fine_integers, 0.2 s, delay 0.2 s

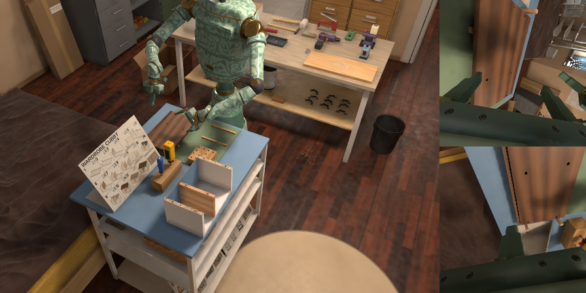R 551 -84 202, 33 8 -94, -27 96 -1, 0. L 499 113 137, 21 -78 -58, 13 -57 81, 110. Base. Camera 1626 1404 1562, -54 -48 -69, -67 75 0
55078,-8379,20190,-3889,27637,517,0,49890,11299,13741,21816,2630,1619,10981,0,0,0

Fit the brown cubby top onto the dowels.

54717,-8745,14091,-3757,27717,556,16,49708,11209,13761,21828,2532,1564,10981,8,-16,-1
